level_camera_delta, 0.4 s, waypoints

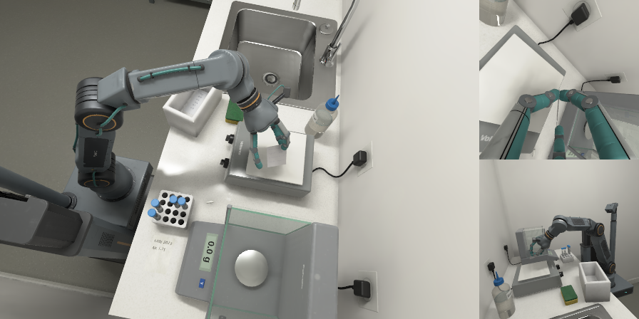R 163 613 305, 62 68 -39, -15 -39 -91, 47, tips 0 -6 147, 4 4 146, -71 41 147. Camera 809, 7 92 39, 100 -8 0

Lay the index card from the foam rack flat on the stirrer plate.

R548545518490493500485t500505497i494492495m501499501
